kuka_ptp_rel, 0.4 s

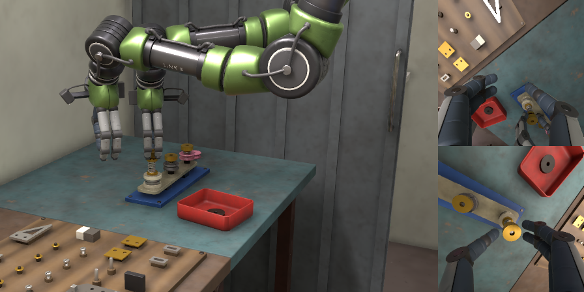R joints -33 31 53 -30 -85 -88, 570 60 113, -11 15 -98, -55 82 18, 38, tips 0 -28 145, 12 26 146, -12 27 147. L joints 3 13 86 29 -71 131, 600 200 153, 0 0 -100, 73 -68 0, 46, tips 0 32 146, 12 -31 146, -12 -31 147. Torso joints 829. Base. Camera -99 1277 560, 37 -88 -30, -92 -39 2

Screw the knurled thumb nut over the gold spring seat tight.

R: PTP_REL {A1 1.32, A2 -3.49, A3 5.60, A4 12.93, A5 17.43, A6 -46.18}
R: GRIP(27.3)
R: SET_thumb({thumb_x 0.0, thumb_y 8.1, thumb_z 0.0})
R: SET_index({index_x 0.0, index_y -7.1, index_z 0.1})
R: SET_middle({middle_x 0.0, middle_y -8.4, middle_z 0.1})
L: PTP_REL {A1 0.01, A2 0.04, A3 -0.08, A4 0.02, A5 0.02, A6 -0.02}
L: GRIP(45.5)
